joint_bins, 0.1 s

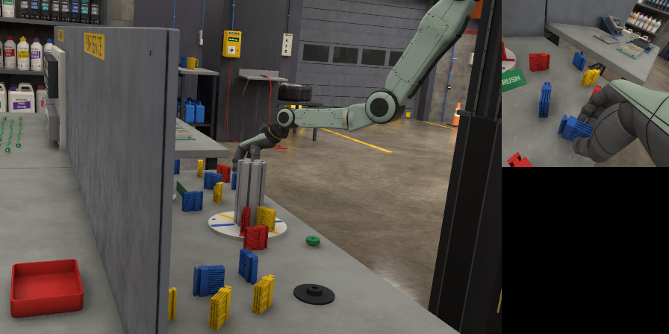R joints 53 21 62 7 -44 14, 513 -484 54, 25 12 -96, 42 -91 -1, 26, tips 19 33 148, 30 78 150, 9 78 150, -14 48 80. Torso joints 785. Base. Camera 1093 1260 510, -32 -92 -23, -95 31 7

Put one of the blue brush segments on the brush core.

128 128 127 128 129 128 20 128 130 128 128 127 128 128 127 128 128 128 128 128 128 128 128
